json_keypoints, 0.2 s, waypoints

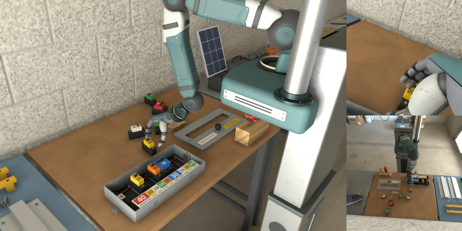R 427 178 908, 3 37 -93, 100 -9 0, 58, tips 15 11 124, 21 83 125, 4 83 125. Base. Camera -295 839 1588, 59 -63 -50, -72 -69 2
{"arm": {"points": [423.0, 132.8, 1019.7, 388.5, 181.2, 908.5, 465.7, 174.3, 908.5], "thumb": [14.9, 10.7, 123.9], "index": [21.3, 83.1, 125.1], "middle": [3.6, 83.3, 125.2]}, "base": [0.0, 0.0, 0.000]}

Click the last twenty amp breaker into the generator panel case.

{"arm": {"points": [469.5, 115.8, 1014.9, 435.2, 158.5, 901.3, 512.3, 149.8, 901.2], "thumb": [15.0, 10.8, 123.9], "index": [21.3, 82.5, 125.1], "middle": [3.6, 83.4, 125.2]}}
